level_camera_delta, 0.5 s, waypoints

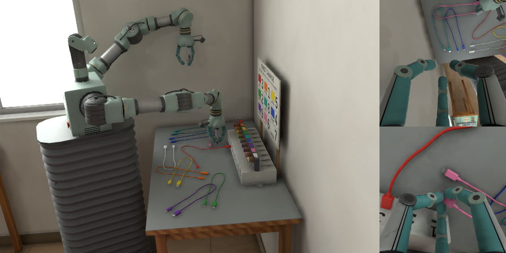R 85 871 1835, 0 100 4, 0 -4 100, 7, tips 0 -7 141, 13 4 144, -14 4 144. L -47 496 2045, 0 100 0, 37 0 -93, 30, tips 0 23 147, 20 -11 147, -20 -11 147. Camera 902, -3 39 92, 100 7 0

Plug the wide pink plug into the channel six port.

R500492500500500500493t500503498i484494490m517494490 L500500500500500500501t500501499i501500500m500500500
